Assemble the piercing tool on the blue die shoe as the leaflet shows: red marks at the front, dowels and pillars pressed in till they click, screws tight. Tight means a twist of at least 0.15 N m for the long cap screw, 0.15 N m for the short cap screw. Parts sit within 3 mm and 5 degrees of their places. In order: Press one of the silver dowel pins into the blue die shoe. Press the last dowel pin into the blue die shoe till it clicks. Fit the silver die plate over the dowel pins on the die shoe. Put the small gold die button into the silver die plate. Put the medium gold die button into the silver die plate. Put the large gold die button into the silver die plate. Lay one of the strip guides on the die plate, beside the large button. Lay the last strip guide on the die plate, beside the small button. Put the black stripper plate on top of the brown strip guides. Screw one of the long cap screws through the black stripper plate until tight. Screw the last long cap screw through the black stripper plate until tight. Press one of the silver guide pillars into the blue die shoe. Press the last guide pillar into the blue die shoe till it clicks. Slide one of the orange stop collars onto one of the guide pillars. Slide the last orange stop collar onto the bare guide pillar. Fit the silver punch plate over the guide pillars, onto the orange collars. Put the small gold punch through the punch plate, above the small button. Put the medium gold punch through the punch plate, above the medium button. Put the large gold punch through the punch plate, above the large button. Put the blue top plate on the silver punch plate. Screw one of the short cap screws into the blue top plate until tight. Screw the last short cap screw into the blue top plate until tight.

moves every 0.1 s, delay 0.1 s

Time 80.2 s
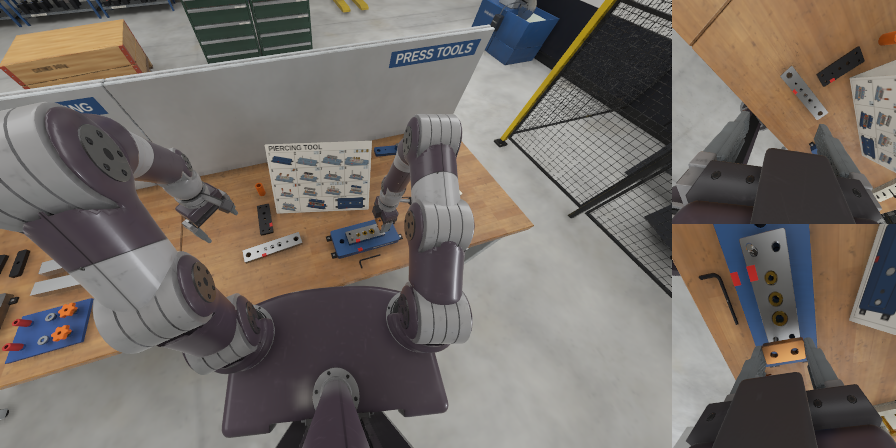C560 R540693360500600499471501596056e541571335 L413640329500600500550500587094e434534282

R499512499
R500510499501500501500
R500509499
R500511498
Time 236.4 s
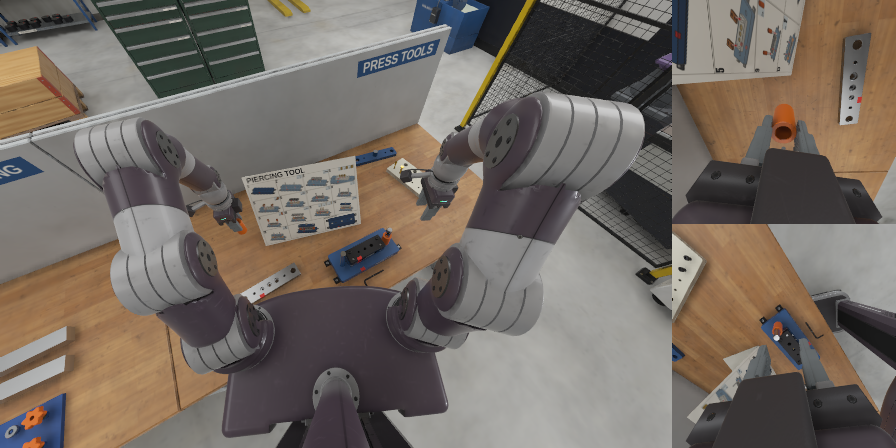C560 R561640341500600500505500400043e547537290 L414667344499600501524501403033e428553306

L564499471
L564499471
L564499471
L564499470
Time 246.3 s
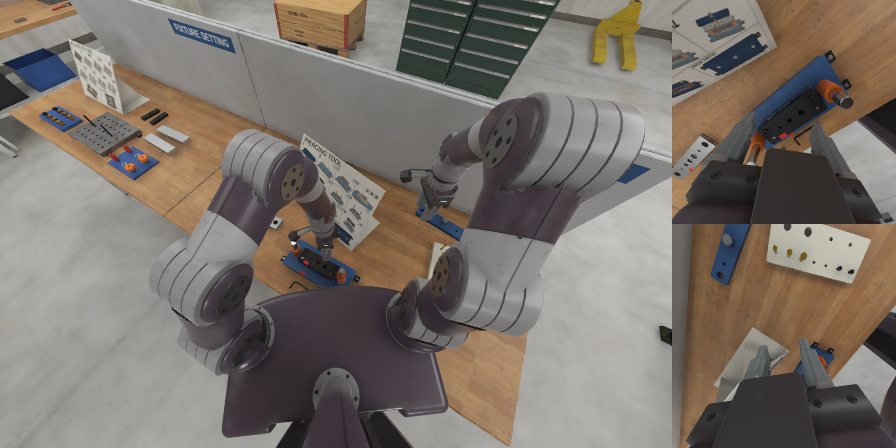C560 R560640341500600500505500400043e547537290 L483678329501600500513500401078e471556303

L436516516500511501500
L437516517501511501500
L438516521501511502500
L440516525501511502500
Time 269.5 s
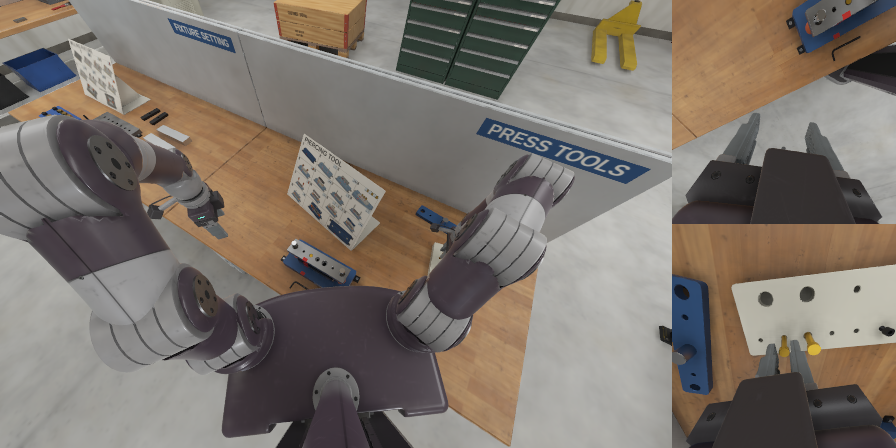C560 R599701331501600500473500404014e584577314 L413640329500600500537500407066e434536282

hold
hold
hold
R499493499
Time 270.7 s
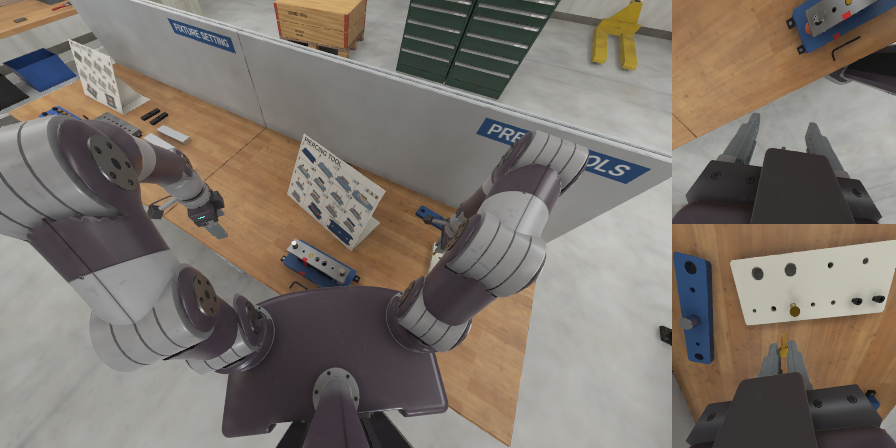C560 R585684330502600500473501404014e573563310 L413640329500600500537500407066e434536282

R443462493500499502500
R440468494500498502500
R438476494
R435485494
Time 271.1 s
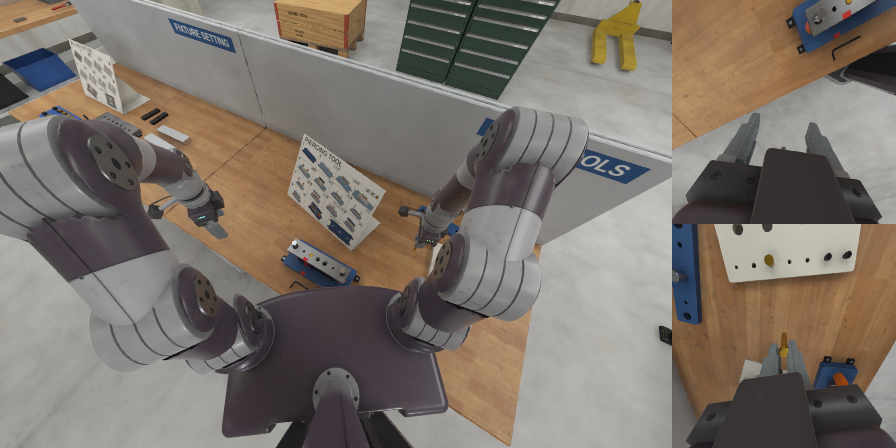C560 R562669329502600501475501403014e555548303 L413640329500600500537500407066e435536282

R432492494499499502500
R431497493500498502500
R432500493
R432502493500499502500
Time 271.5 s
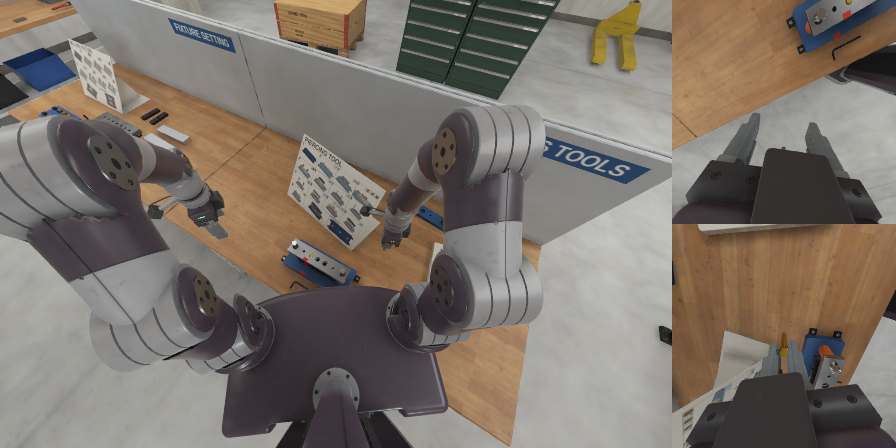C560 R534666326502600501477501403014e538544299 L413640329500600500537500407066e435536282

R431503494
R431506494499499503500
R433508494499498503500
R436509493
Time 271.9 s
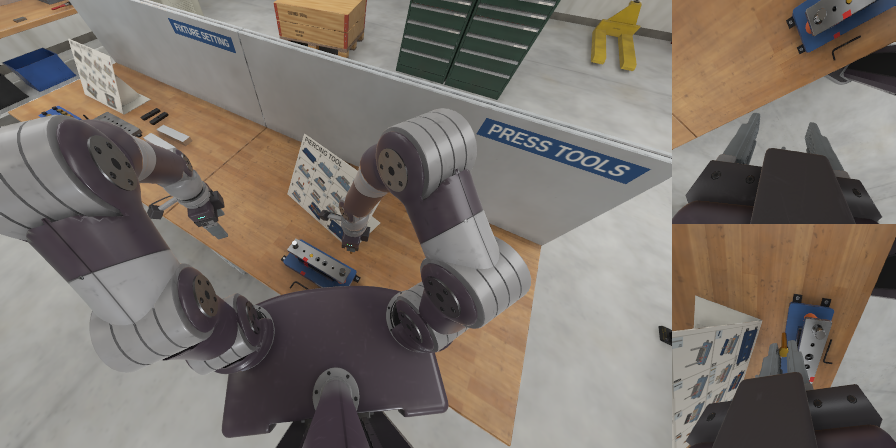C560 R505668324502600501478501402014e522546299 L413640329500600500537500407066e435536282

R441509494500499502500
R453507495
R466505496
R482503497
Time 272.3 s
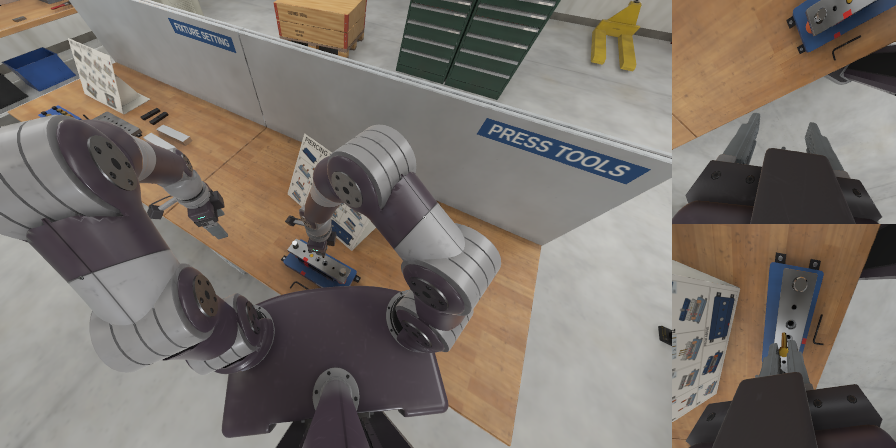C560 R483672322501600501480501402014e507552299 L413640329500600500537500407066e435536282

R493501499
hold
R500499500
hold
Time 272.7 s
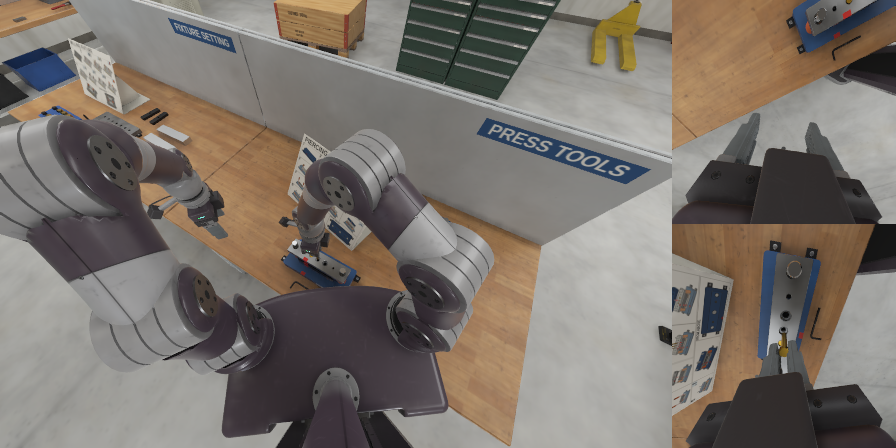C560 R479672322500600500480500402014e504554299 L413640329500600500537500407066e435536282

hold
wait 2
R502499499
R503499499
hold
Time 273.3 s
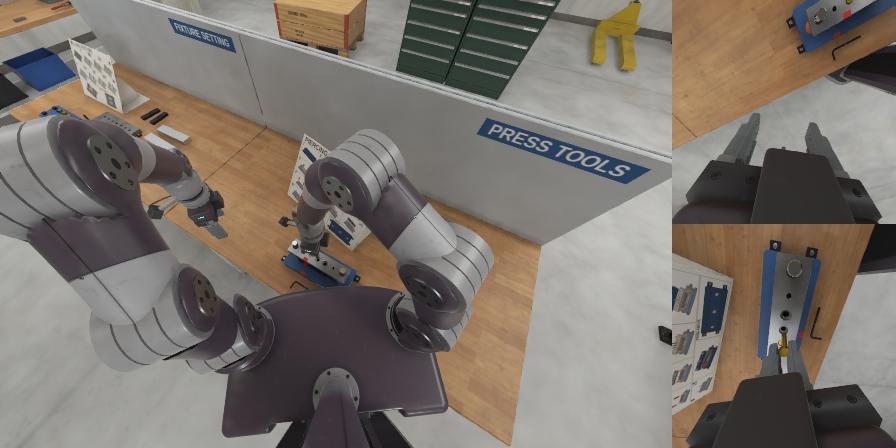C560 R479672322500600500480500402014e504554299 L413640329500600500537500407066e435536282

hold
hold
R501505499
R501511499
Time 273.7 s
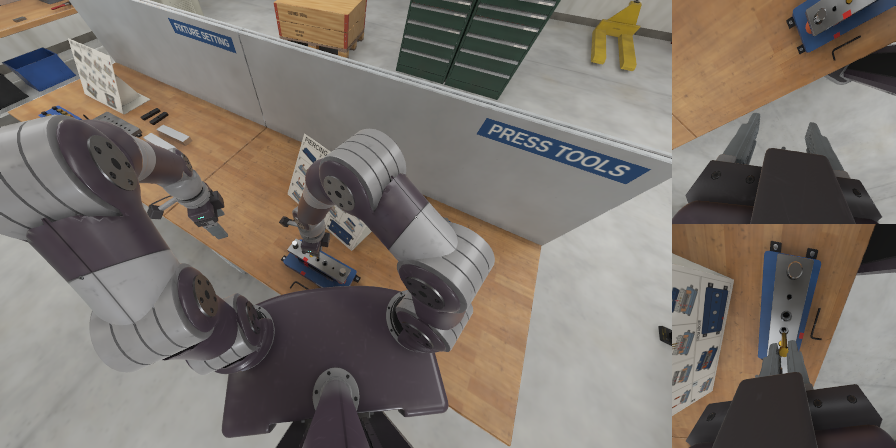C560 R479672322500600500480500402014e504553299 L413640329500600500537500407066e435536282

R501512499
R501511499
R501515499
R502520499
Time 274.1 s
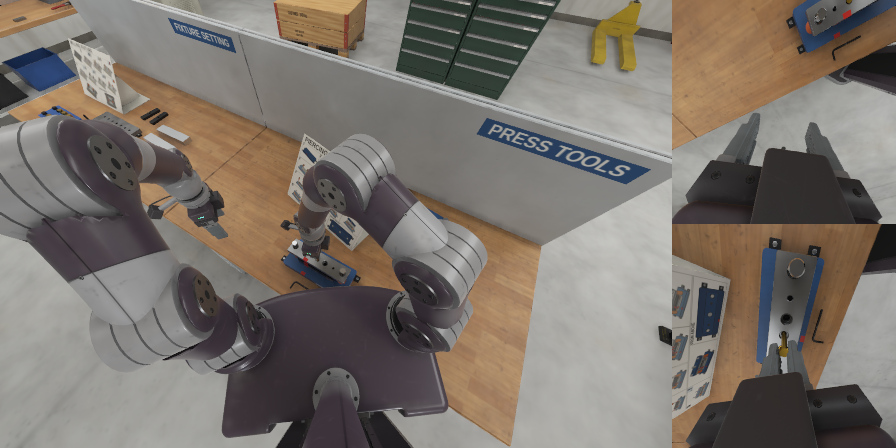C560 R479678322501600500480500402014e502557301 L413640329500600500537500407066e435536282

R502522499
R501520499
R501516499
R502510499
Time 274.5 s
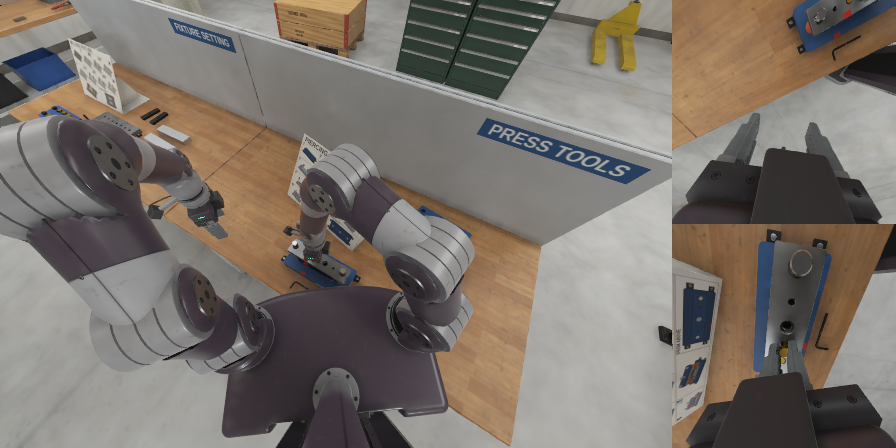C560 R480687322501600500480500402014e499564304 L413640329500600500537500407066e435536282

R502504499
hold
hold
hold
R502499498500500500510
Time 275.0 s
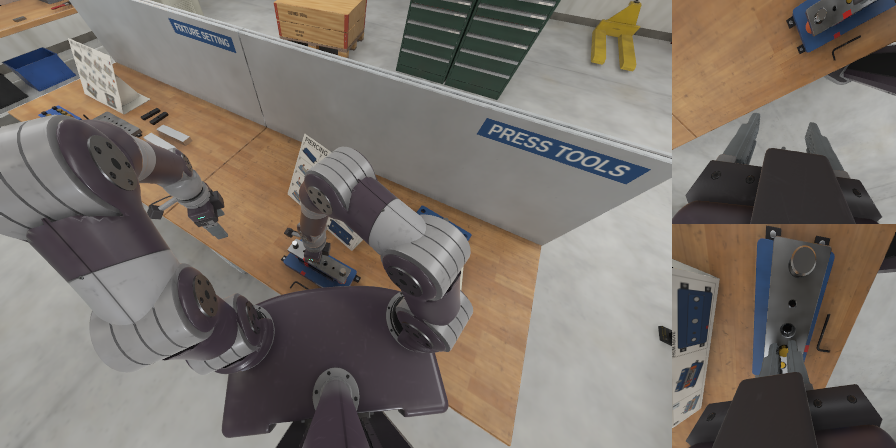C560 R480689322500600500480500402014e498566305 L413640329500600500537500407066e435536282

hold
hold
hold
R501498500500500500511
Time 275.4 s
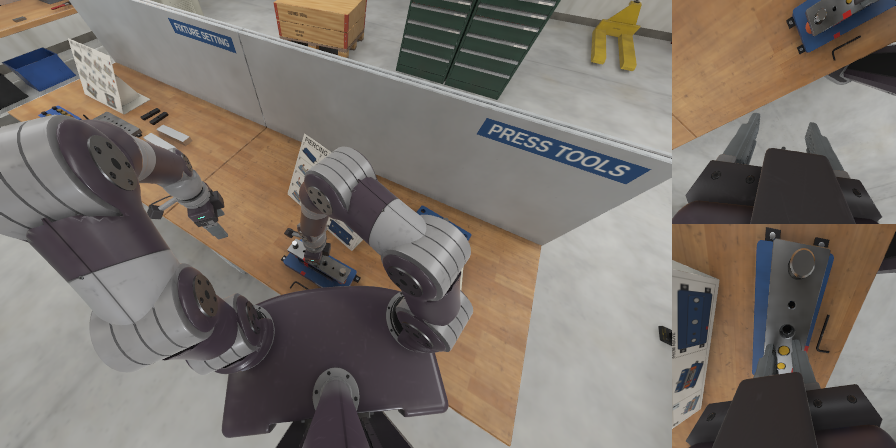C560 R480689322500600500480500402024e498566305 L413640329500600500537500407066e435536282

R502493500
R505488502
R516490507
R530495513
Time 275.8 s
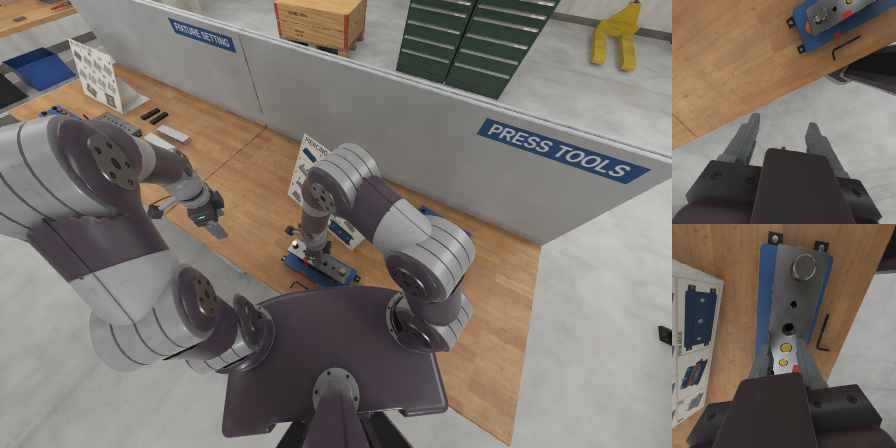C560 R481686323500600500480500402035e499564305 L413640329500600500537500407066e435536282

R545498521500501500500
R555499526
R560500526500501499500
R563500523
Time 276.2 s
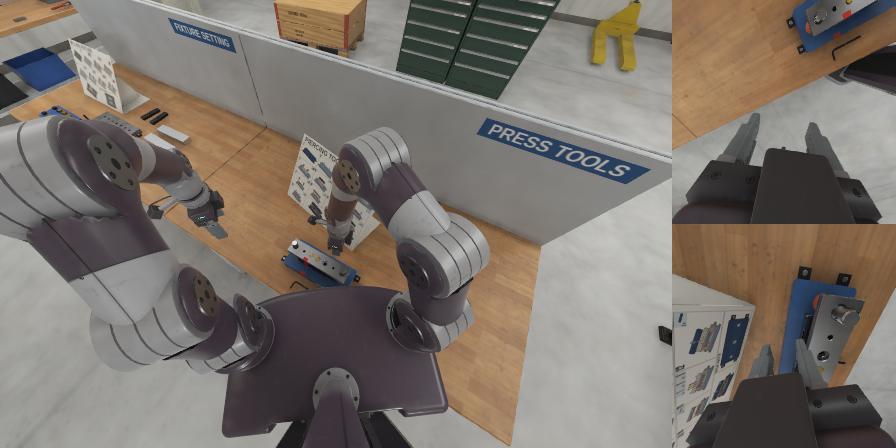C560 R500685332500600500479500402035e511562311 L413640329500600500537500407066e435536282

R564499517501501499500
R566499512501502499500
R566499506
R567499502
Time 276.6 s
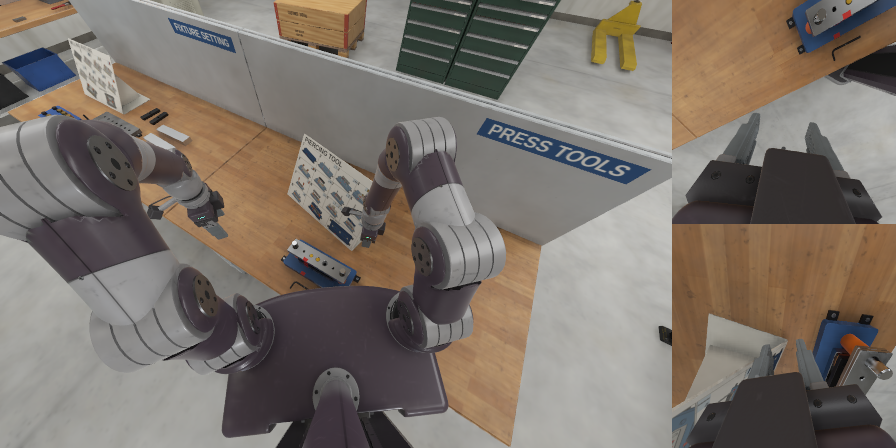C560 R527685339499600500477500403035e529561318 L413640329500600500537500407066e435536282

R567500499500501498500
R567501496
R566503491500501499500
R565506486500502499500
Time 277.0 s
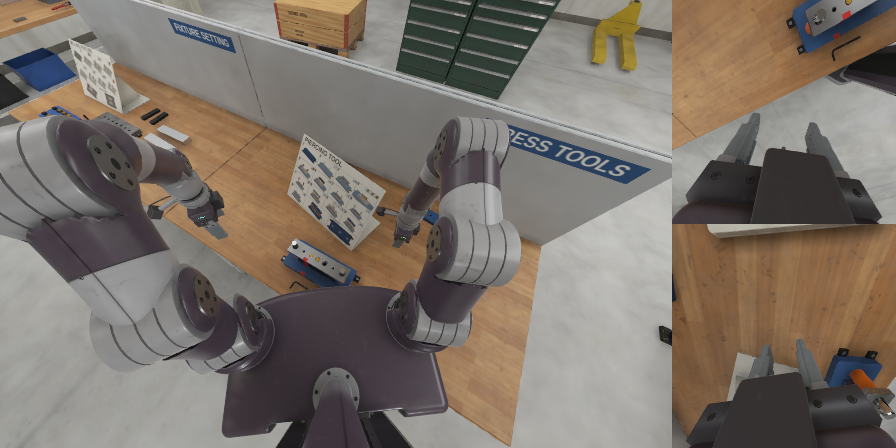C560 R555686338499600500476500403035e549561319 L413640329500600500537500407066e435536282

R563509480
R560511475500501498500
R556512473500501498500
R550511474
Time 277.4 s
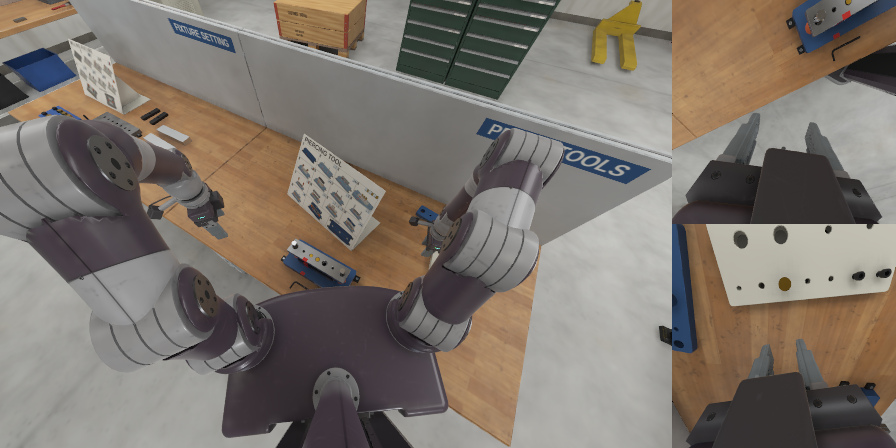C560 R580690330499600500474500403035e569565314 L413640329500600500537500407066e434536282

R539508481
R528505486
R515503491500501499500
R506501496
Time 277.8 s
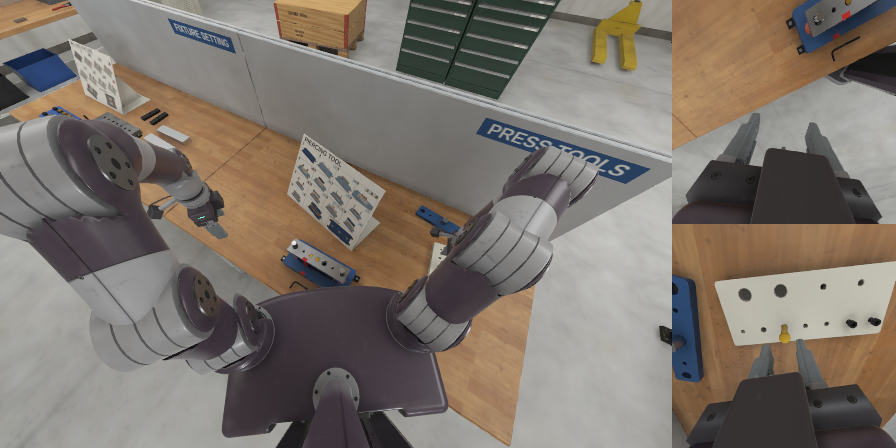C560 R595694323500600500473500404035e581569309 L413640329500600500537500407066e434536282

hold
R500499499
hold
hold
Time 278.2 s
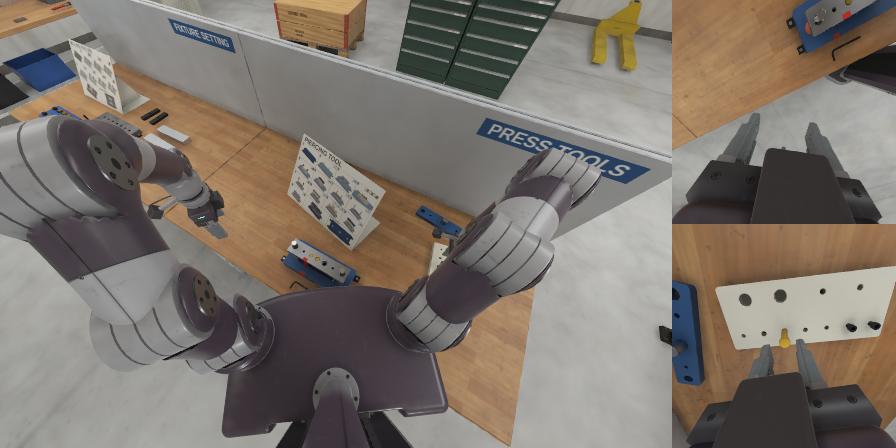C560 R596694322500600500473500404035e583569308 L413640329500600500537500407066e434536282

hold
hold
R498499499
hold
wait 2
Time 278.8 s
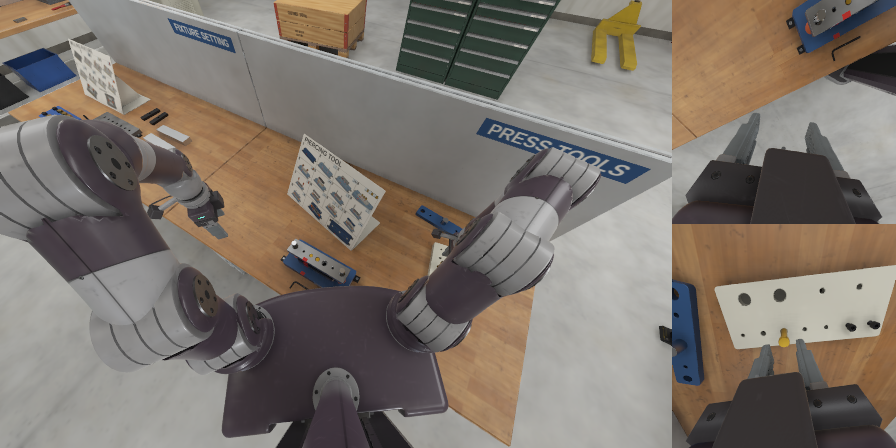C560 R596694322500600500473500404035e582569308 L413640329500600500537500407066e434536282

R500506499
R500514499
R500516499
R500513500
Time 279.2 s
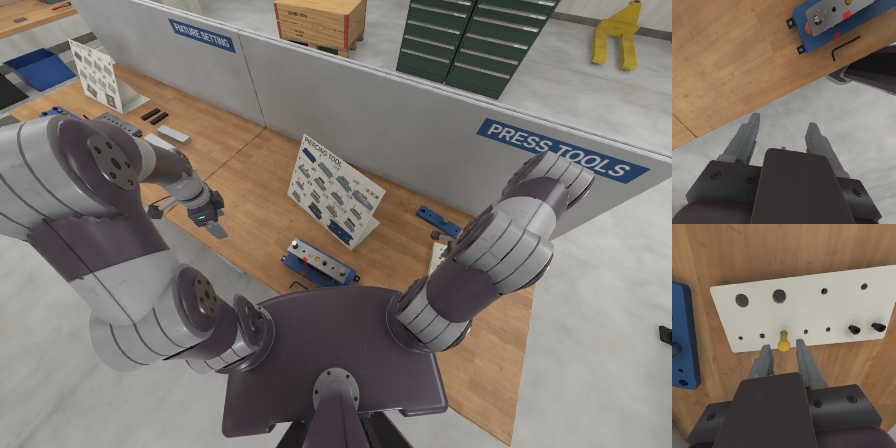C560 R596698322500600500473500404035e584572309 L413640329500600500537500407066e434536282

R499507499
hold
hold
R500498499500500500466
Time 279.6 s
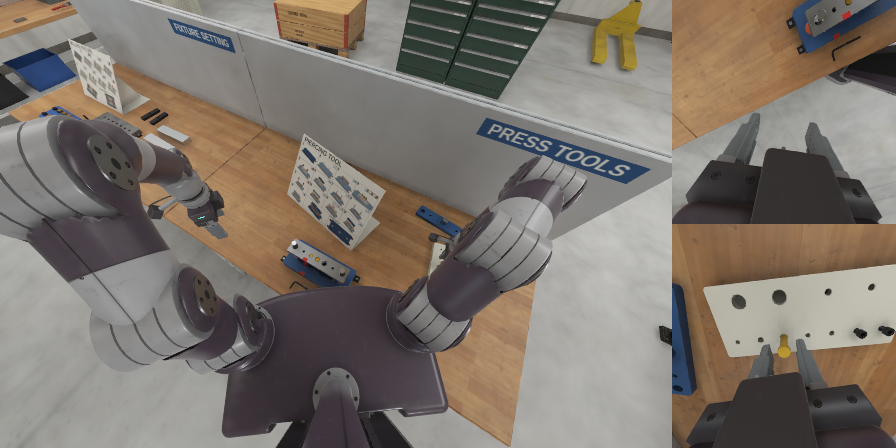C560 R596701322500600500473500404035e584575310 L413640329500600500537500407066e434536282

hold
hold
hold
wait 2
R500494500
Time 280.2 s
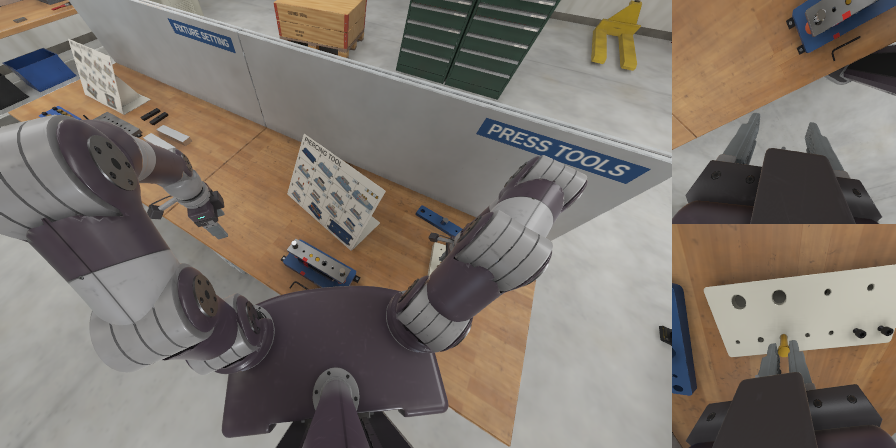C560 R596701322500600500473500404017e585575310 L413640329500600500537500407066e434536282

R500488500
R499484499
R496482500
R487479505
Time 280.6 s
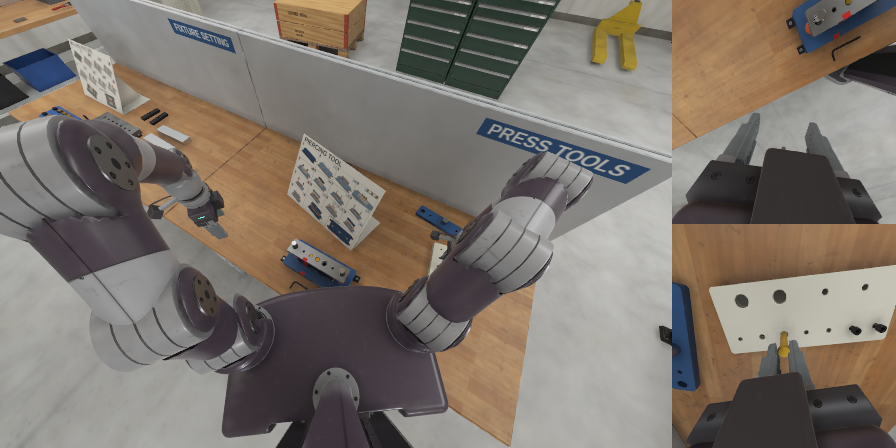C560 R596697322500600500473500404017e583572309 L413640329500600500537500407066e434536282

R475475511
R463468516500499500500
R455463519
R450460521500499501500
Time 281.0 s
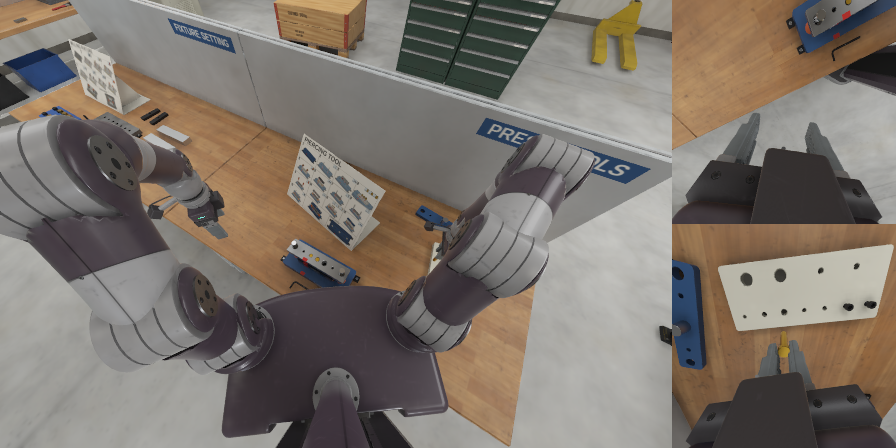C560 R586686327501600500473500404017e573562309 L413640329500600500537500407066e434536282

R449461520500498501500
R445467517
R441474513500499502500
R437483507
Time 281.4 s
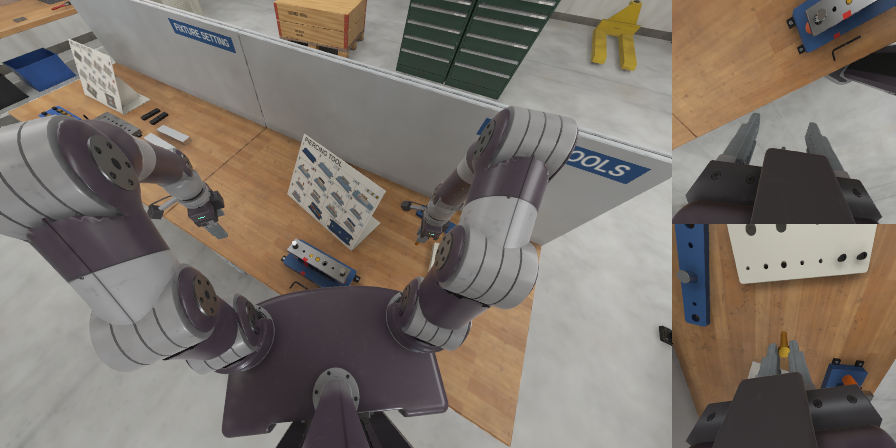C560 R565670336502600500475501403017e554550307 L413640329500600500537500407066e435536282

R434490502500499502500
R432496498
R432499494500499502500
R433502489500498502500
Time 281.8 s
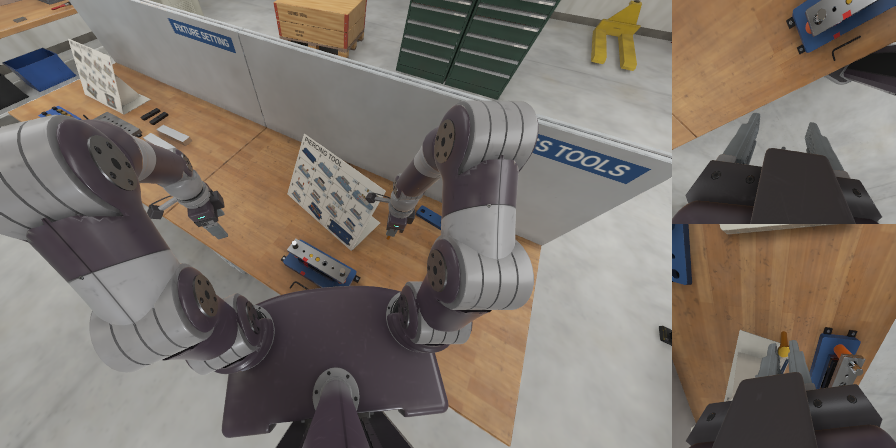C560 R538666338502600500476501403017e538546305 L413640329500600500537500407066e435536282

R434504484
R437506478
R439508472499499502500
R444509470
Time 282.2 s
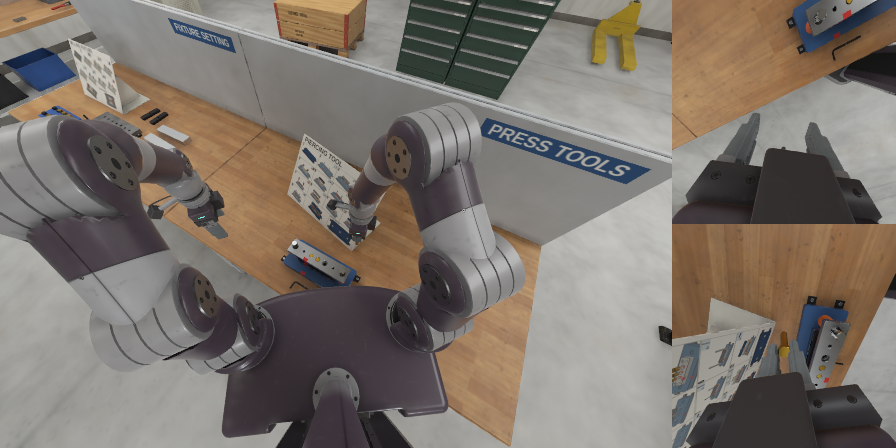C560 R510667332502600501478501402017e523547303 L413640329500600500537500407066e435536282

R450509470500499502500
R462507475
R473505482499499502500
R485503490
